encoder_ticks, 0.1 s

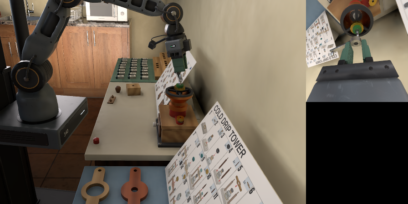R joints -11 23 84 -7 60 -154, 584 80 279, 24 -6 -97, 23 97 0, 25. Torso joints 442. Base. Camera 574 -840 547, -9 91 -41, 99 11 3
1926,2305,3003,1972,2735,300,25,442,0,0,2048

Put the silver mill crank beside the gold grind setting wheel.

1925,2339,2985,1964,2727,308,0,442,0,0,2048
